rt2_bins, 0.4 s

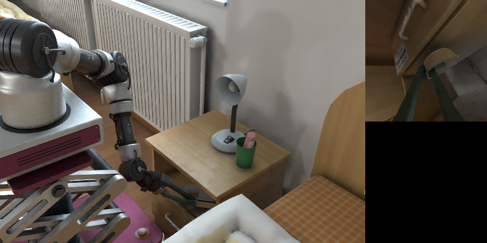R 456 -96 287, 65 -38 -66, 65 73 23, 2. Camera -161 -834 1232, 52 67 -53, 79 -62 0

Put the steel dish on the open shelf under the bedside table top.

0 153 122 117 128 128 152 255
